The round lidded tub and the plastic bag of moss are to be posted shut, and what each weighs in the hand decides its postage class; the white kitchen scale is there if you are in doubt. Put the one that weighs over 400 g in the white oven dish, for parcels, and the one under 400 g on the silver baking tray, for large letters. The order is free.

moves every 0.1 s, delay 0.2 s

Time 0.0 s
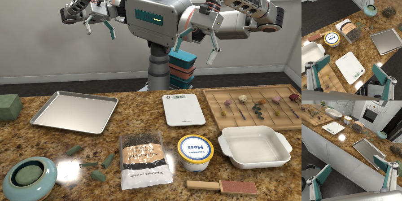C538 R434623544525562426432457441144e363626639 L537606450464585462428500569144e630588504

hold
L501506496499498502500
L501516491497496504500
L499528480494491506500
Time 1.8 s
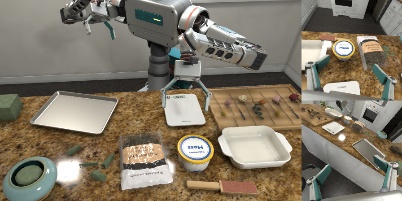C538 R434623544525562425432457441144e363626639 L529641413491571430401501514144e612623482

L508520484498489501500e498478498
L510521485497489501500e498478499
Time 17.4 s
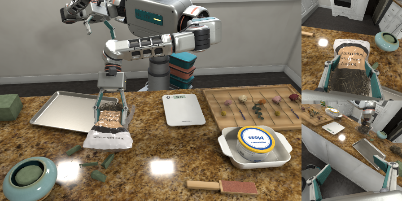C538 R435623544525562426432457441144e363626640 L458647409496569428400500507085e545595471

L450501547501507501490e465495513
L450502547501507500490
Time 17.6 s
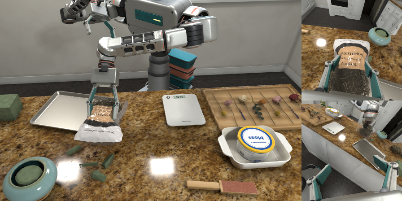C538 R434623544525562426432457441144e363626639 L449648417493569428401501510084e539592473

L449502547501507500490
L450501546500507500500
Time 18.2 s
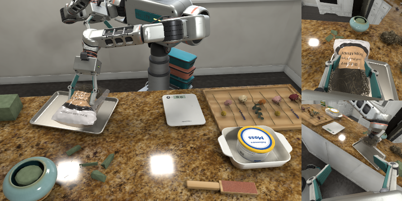C538 R435623544525562426432457441144e363626640 L424648442484570430402500522083e519591481

L480528519e481508511
L491528509e489509505
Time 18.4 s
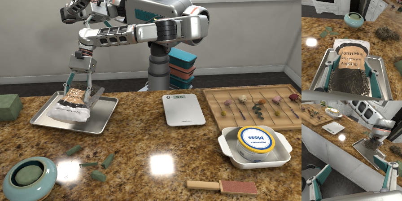C538 R434623544525562426432457441144e363626640 L417651448482570431403500525083e513593485

L498525502
L500519500
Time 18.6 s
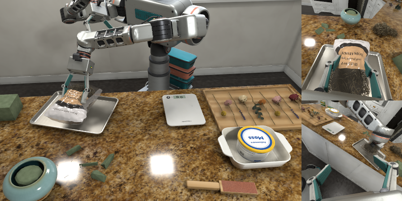C538 R434623544525562425432457441144e363625640 L413656452481569431404500527083e508594488

L500511500
hold
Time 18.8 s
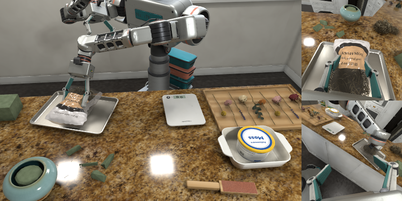C538 R434623544525562426432457441144e363626640 L413660452481569431404500527083e507596488

hold
hold
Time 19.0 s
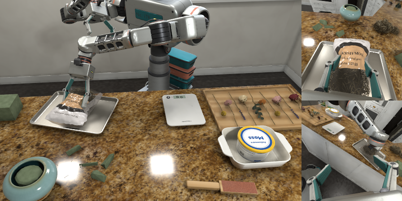C538 R435623544525562425432457441144e363626640 L413661452480569430404500527083e507597487

hold
L500500500500500500500
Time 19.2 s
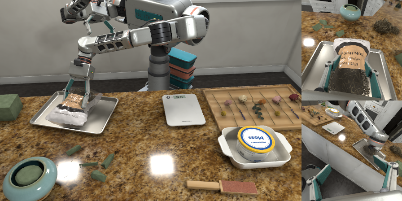C538 R435623544525562425432457441144e363626640 L413661452481569430404500527083e507597488

hold
hold
hold
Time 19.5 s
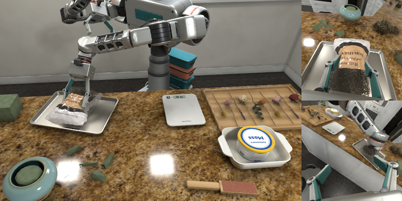C538 R435623544525562426432457441144e363626640 L413661452481569430404501527083e507597488

hold
L500500500
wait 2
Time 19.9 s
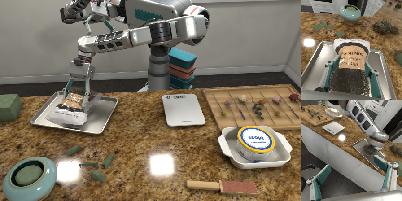C538 R435623544525562426432457441144e363626640 L413661452481569430404501527083e507596488

hold
hold
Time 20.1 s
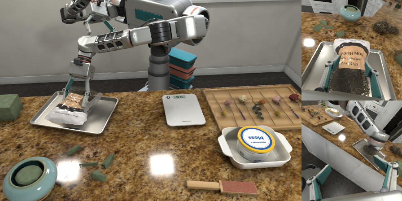C538 R435623544525562426432457441144e363626640 L413661452481569430404501527083e507596488

L500500500
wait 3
L500501500500500500540
L500501500500500500540
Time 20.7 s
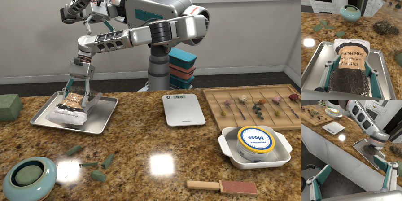C538 R435623544525562426432457441144e363626640 L413660452481569430404501527083e507596488

L500501500500500500540
L500501500500500500540
L500499500500500500534
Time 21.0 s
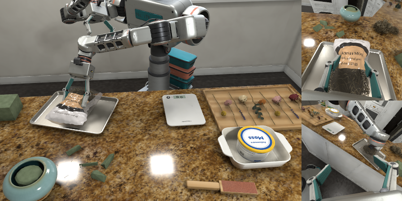C538 R435623544525562426432457441144e363626640 L413660452481569430404501527089e507596488

L500499500
hold
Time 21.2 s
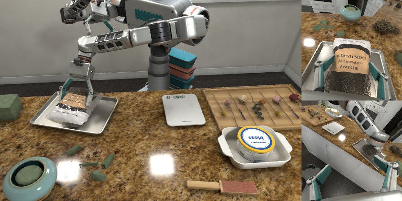C538 R434623544525562426432457441144e363626640 L413661452481569430404501527128e507596488

L500497502501500500500
L502491505
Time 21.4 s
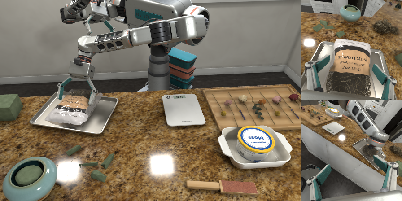C538 R435623544525562425432457441144e363626640 L413660452481569430404501527144e507596488

L503477510501500501500
L504464515
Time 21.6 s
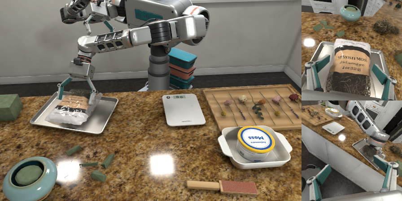C538 R434623544525562426432457441144e363626640 L413660452481569430404501527144e507596488

L505453518
L506449520
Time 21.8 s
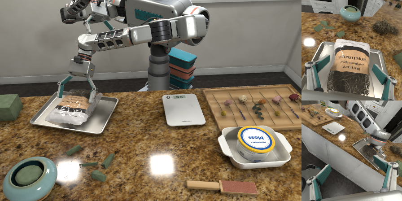C538 R434623544525562426432457441144e363626640 L413658453481569431404500527144e508594488

L507449521
L507451524
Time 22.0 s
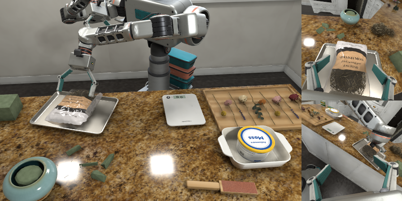C538 R435623544525562426432457441144e363626640 L414650457480569431404500527144e509589489

L506459522
L505469519
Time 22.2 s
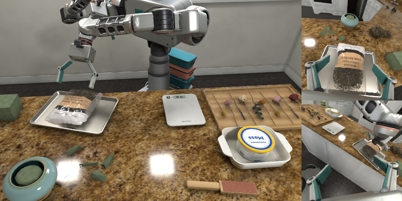C538 R435623544525562426432457441144e363626640 L415641460480569431404499527144e510583490

L503481512
hold
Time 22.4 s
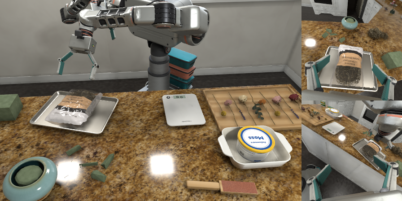C538 R435623544525562426432457441144e363626640 L416633464480569431404499527144e512578492

hold
hold
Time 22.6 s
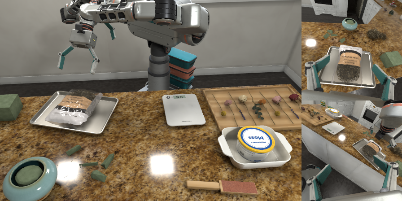C538 R435623544525562425432457441144e363626640 L417629467480569431404499527144e512575493

L500500500
hold
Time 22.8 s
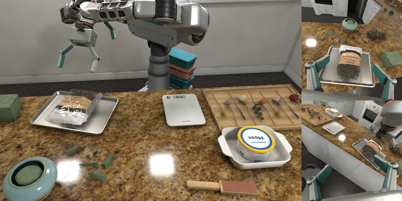C538 R434623544525562426432457441144e363626640 L417628467480569431404500527144e512575494

hold
hold
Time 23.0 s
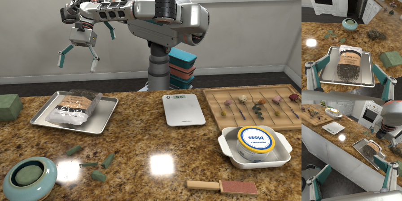C538 R434623544525562426432457441144e363626640 L417628467480570431404500527144e512575494

hold
hold
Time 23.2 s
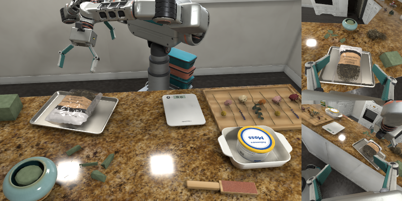C538 R434623544525562426432457441144e363626640 L417628467480569431404500527144e512575494

hold
hold
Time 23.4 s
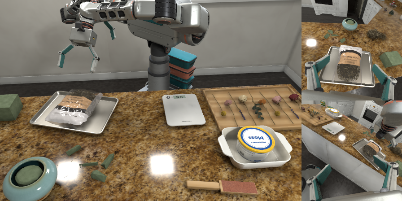C538 R434623544525562426432457441144e363626640 L417628467480569431404500527144e512575494

done
